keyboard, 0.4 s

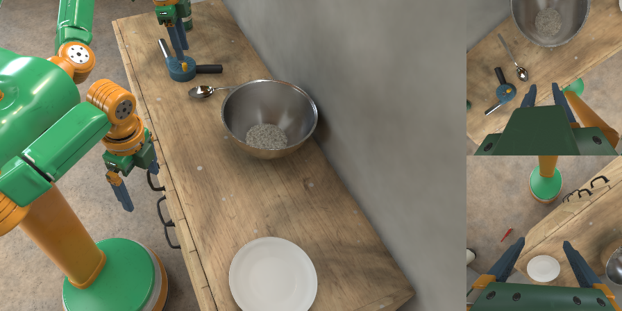R -176 624 397, 0 100 0, 40 0 92, 80. L -128 614 797, 15 99 -4, -17 -1 -99, 32. Camera 878, 0 80 60, 100 0 0

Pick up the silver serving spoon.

L> d41 f4 w64 q12 l8
